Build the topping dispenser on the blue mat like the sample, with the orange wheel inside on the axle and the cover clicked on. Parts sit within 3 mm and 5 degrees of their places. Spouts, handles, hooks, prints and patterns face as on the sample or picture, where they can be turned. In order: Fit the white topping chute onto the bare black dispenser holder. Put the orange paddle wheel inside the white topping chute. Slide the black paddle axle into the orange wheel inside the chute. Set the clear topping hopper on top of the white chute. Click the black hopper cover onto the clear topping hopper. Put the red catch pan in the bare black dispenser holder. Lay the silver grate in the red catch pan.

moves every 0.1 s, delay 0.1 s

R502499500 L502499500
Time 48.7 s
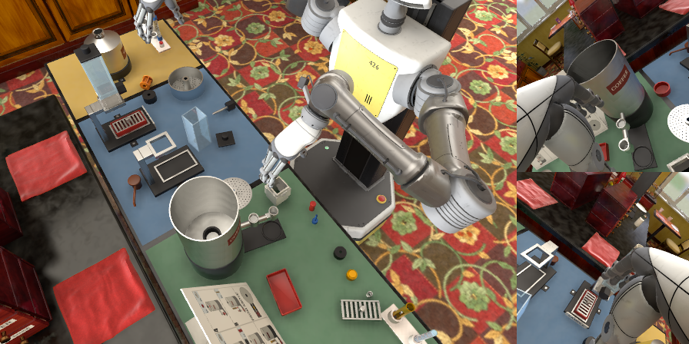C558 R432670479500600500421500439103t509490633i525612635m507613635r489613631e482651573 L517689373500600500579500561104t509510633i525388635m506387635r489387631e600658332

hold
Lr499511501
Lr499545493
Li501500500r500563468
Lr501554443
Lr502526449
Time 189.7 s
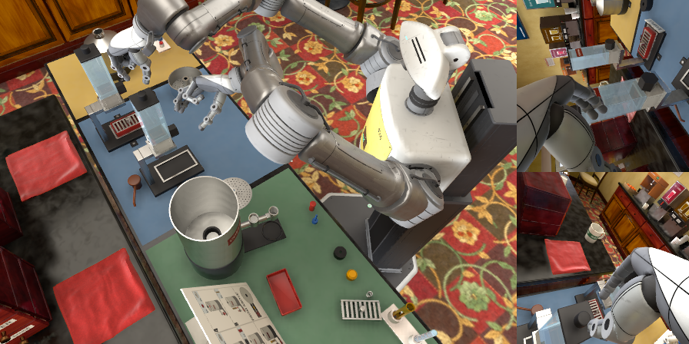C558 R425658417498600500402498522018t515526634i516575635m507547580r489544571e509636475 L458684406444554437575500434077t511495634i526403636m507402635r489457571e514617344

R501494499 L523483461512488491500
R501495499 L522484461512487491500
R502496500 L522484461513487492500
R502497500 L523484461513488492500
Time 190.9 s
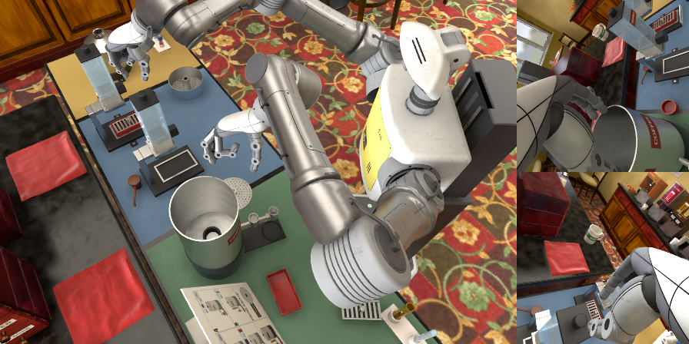C558 R425656416498600500402498522018t515526634i516575635m507547580r489544571e509634474 L489666359492594467598501478077t511495634i526403636m507402635r489457571e539619286

L525485461515488498500
L524485462514489498500
L523486465513489498500
L519489471511491499500
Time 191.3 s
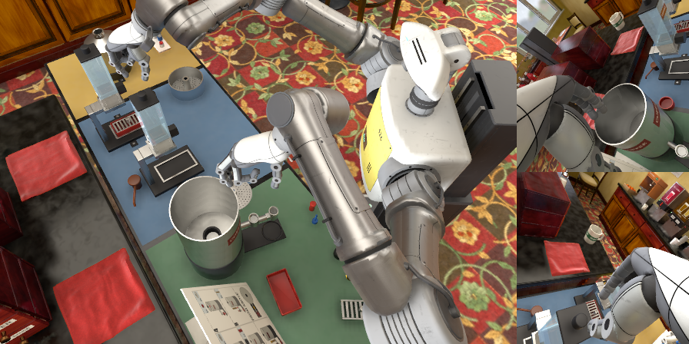C558 R425655416498600500402498522018t515526634i516575635m507547580r489544571e509635474 L499661343498599488600501494077t511495634i526403636m507402635r489457571e556628269

L514492479508493500500
L508495489504496500500
hold
hold
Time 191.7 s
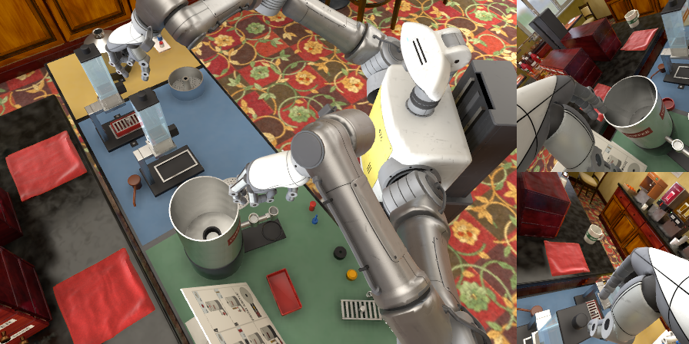C558 R425655416498600500402498522018t515526634i516575635m507547580r489544571e509635474 L505657334499600500600501505077t511495634i526403636m507402635r489457571e566635261

hold
hold
hold
hold
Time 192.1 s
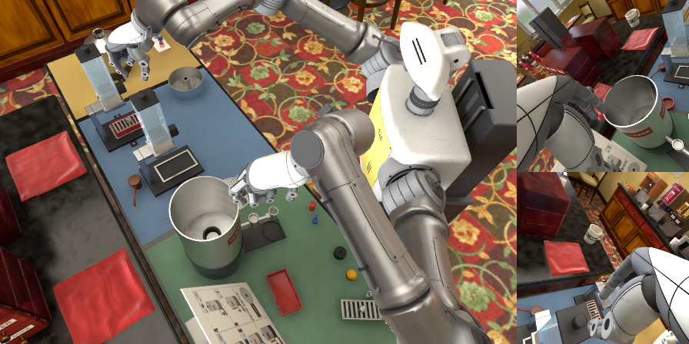C558 R425656416498600500402498522018t515526634i516575635m507547580r489544571e509635474 L505657334500600500600500505077t511495634i526403636m507402635r489457571e566635261

R502498502 L502499502
hold
hold
hold
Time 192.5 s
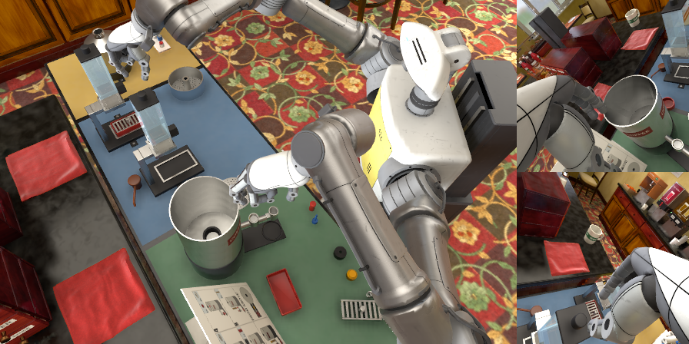C558 R425655417498600500402498522018t515526634i516575635m507547580r489544571e510635474 L505657335500600500600500505077t511495634i526403636m507402635r489457571e566635261

hold
Rt499496500i501505501m500500504
Rt497485502i500517503m499504522
Rt496473501i506528502m498526546
Rt495470499i508529499m497550549
Rt497479497m501554531
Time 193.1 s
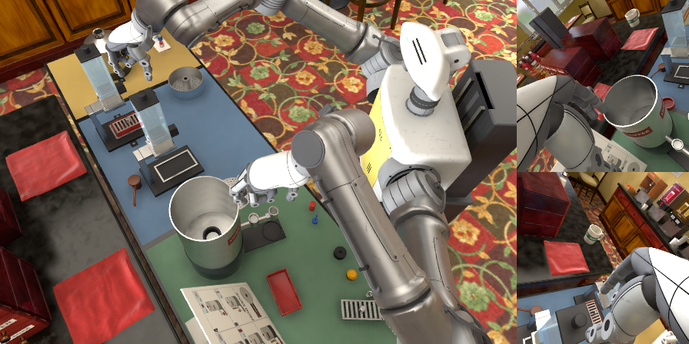C558 R425655417498600500402498522043t512512636i517592638m506551604r489544571e510635474 L505657335500600500600500505077t511495634i526403636m507402635r489457571e566635261

Rt498488497i505510497m502537509
Ri502504499m502520501
Rm501511500
hold
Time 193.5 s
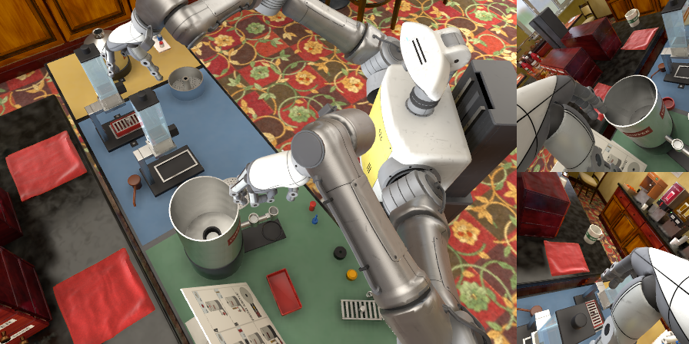C558 R425655417498600500402498522101t509491633i525609636m506606635r489544571e510635474 L505657335500600500600500505077t511495634i526403636m507402635r489457571e566635261

B497500503
B487501512
B473503524
B459504536
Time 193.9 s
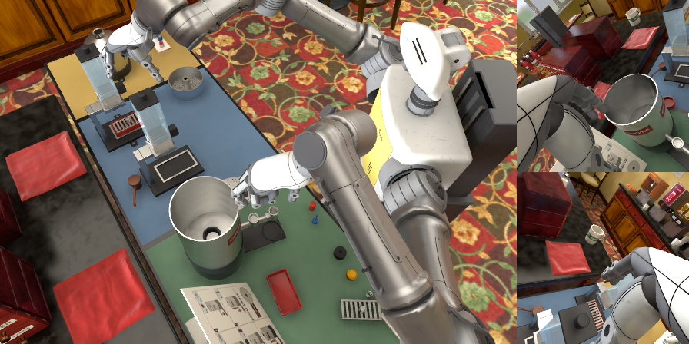C558 R426656414499600500402499520103t509490633i526612635m507612635r489544571e511635472 L507658333500600500600500506077t511495634i526403636m507402635r489457571e570635260

B449504545
B442504552
B439505555
B439505554
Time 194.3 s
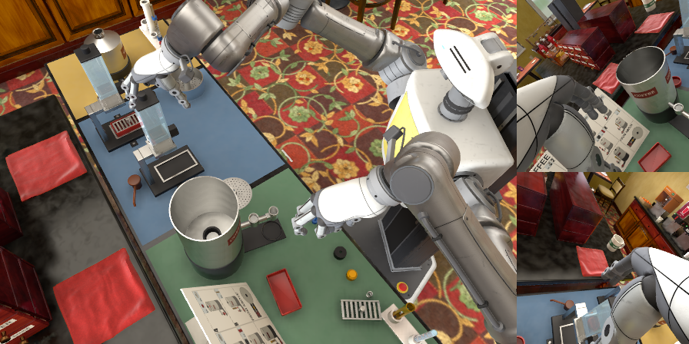C558 R448654388498600500400498508103t509490633i526612635m507613635r489544571e523634457 L539657318499600500598501519077t511495634i526403636m507402635r489457571e608635254

B444504550
B452503543
B463503534
B477503521
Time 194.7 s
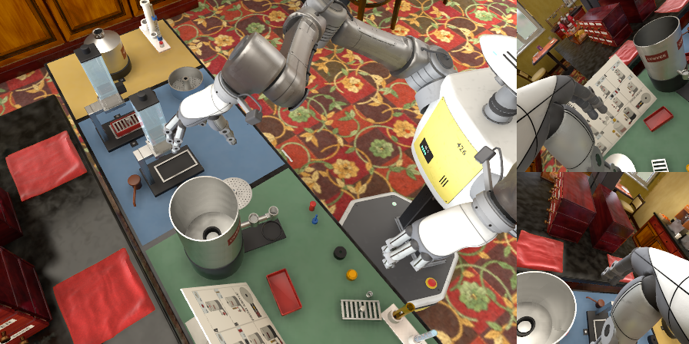C558 R475655361498600500400498493103t509490633i526612635m507613635r489544571e539635441 L575657306499600500594501533077t511495634i526403636m507402635r489457571e653635252

B491501509
L496500501
hold
hold
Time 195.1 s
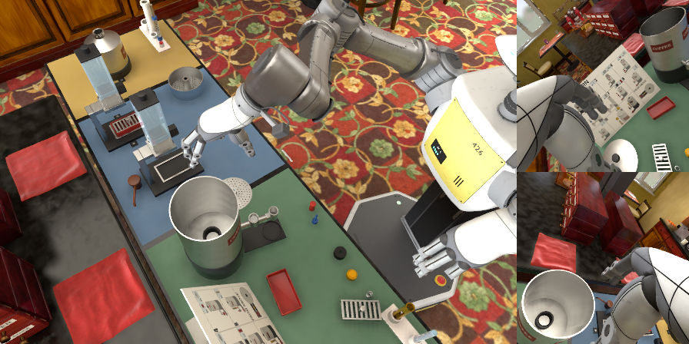C558 R481655355498600499401498489103t509490633i526612635m507613635r489544571e543635436 L584658303500600500593500537077t511495634i526403636m507402635r489457571e664634253

hold
R505496501
hold
hold
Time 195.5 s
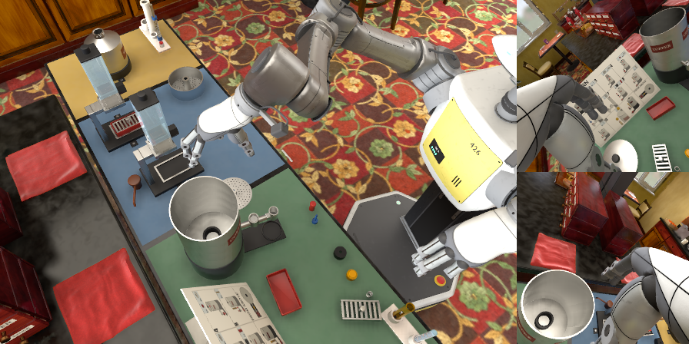C558 R482655355498600499401498489103t509490633i526612635m507613635r489544571e543635437 L584657303499600500593501537077t511495634i526403636m507402635r489457571e665635253

hold
hold
R504500500t500502501
R514506490499499500500t501507501i500497500m500496500
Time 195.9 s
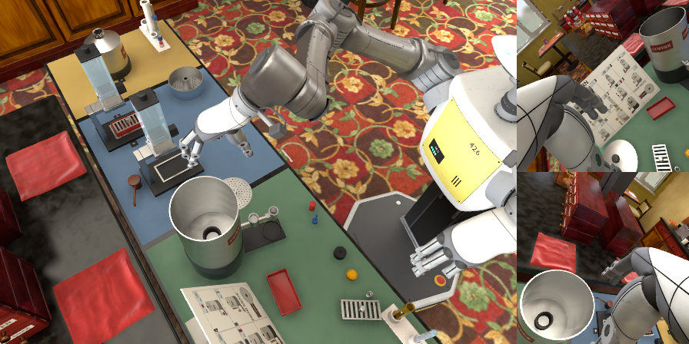C558 R481656355498600499401498489103t509490633i526612635m507613635r489544571e543635437 L584657304500600500593500537077t511495634i526403636m507402635r489457571e664635253

R525514479497498500500t502510501i500493500m500493500
R533519470496497499500t502511500i500491500m500490500
R537522467496496499500t501508500i500493499m500489500
R538524467496496499500t501503500m500495500e498508489
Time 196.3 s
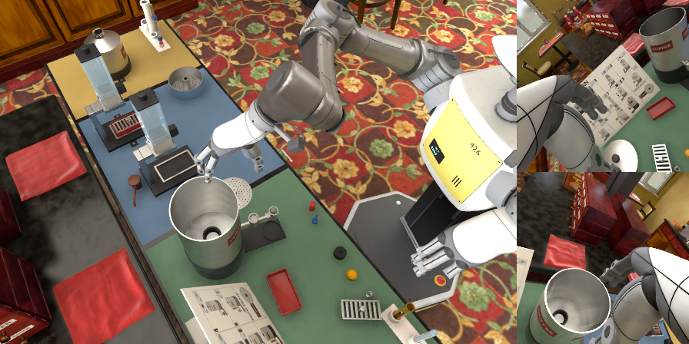C558 R490661347499600496401498487088t510500634i525604636m507606635r489544571e542637435 L584657303500600500593500537077t511495634i526403636m507402635r489457571e664635253

R537527468496496499500t500502500i500496500m500495500
R534532470496496498500t500504500i500499500m500499500
R531537473495496498500t500509500i500497500m500497500r500500498
R525543478495496499500t500501500m500499500r500500501
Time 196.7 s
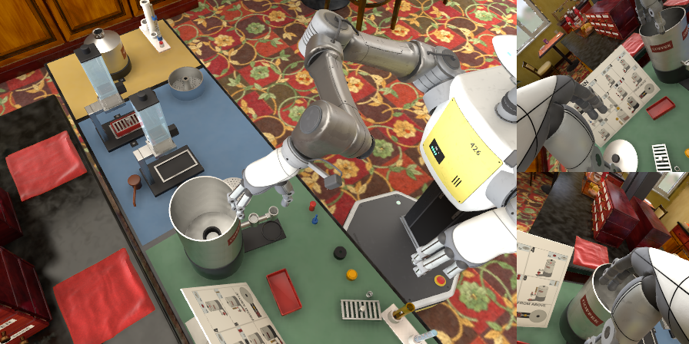C558 R506673333500600491402498481078t511504634i525599635m507598635r489544571e541641431 L584657303500600500593500537077t511495634i526403636m507402635r489457571e664635253

R519549484496496499500t500498500r500500501e491526496
R513553490496496498500r500500501
R509554494495496498500
R505556498495496498500t500499500
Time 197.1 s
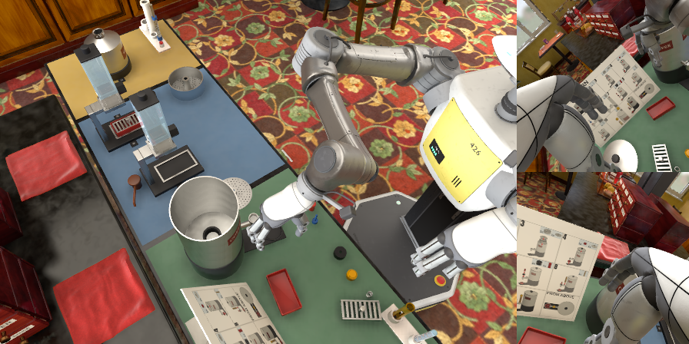C558 R514693324503599485403499476075t511506634i525597635m507598635r489544572e537652429 L584657303500600500593500537077t511495634i526403636m507402635r489457571e664634253

R503557500496496499500e490539507
R501557501496497499500e492538507
R500556502496497498500e493541509
R500556502495496498500e495542508
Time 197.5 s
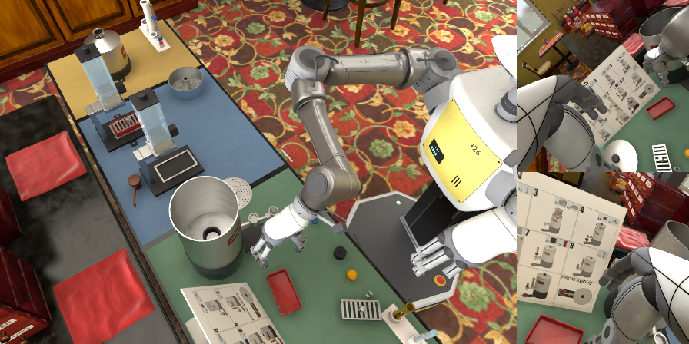C558 R515718323506598479404499471076t511505634i525597635m507598635r489544571e533668432 L584657304500600500593500537077t511495634i526403636m507402635r489457571e664634253

R500556502495496499500
R500553502496497499500
R500548502497498499500
R501538502
